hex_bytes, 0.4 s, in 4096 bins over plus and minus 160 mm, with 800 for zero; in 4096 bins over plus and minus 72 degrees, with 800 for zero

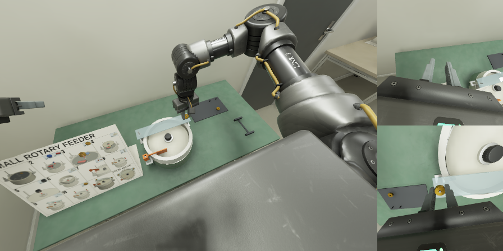R -12 507 399, 0 100 0, -87 0 -50, 23. L -517 310 291, -1 68 73, 100 0 1, 27. Base. Camera 1478, 0 83 56, 100 0 0

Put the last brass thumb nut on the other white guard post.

800800800800800803B29800800800800800800C1F800800800
